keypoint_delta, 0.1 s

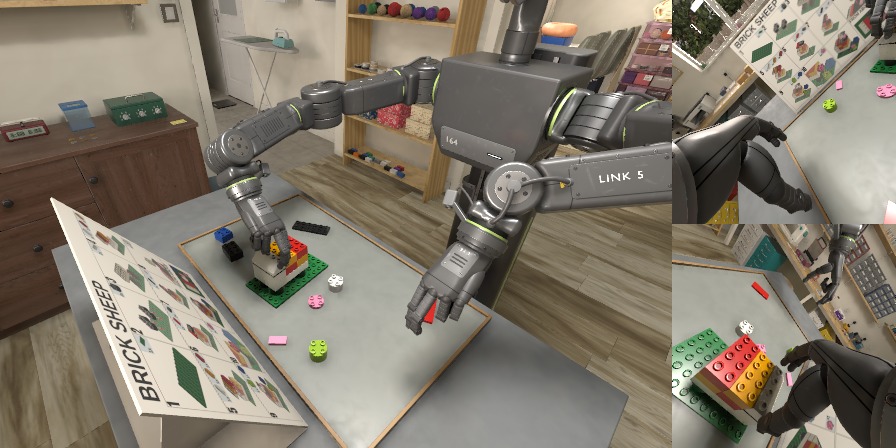R -127 431 496, -10 99 -12, 77 0 -63, 68, tips 13 -1 104, 20 79 106, 5 80 105, -9 34 53, -18 33 48. L 149 397 330, 0 100 0, 77 0 63, 72, tips 13 3 104, 20 -82 105, 5 -81 105, -9 -34 55, -18 -33 50. Base. Camera 535, 1 59 81, 100 -1 0

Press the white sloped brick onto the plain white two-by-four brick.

R506485487516502499497502515t500506500i500492500m500493500r500500502l500500502 L500500500503500502497501497t500500500i500500500m500499500r500500500l500500499 B500500500
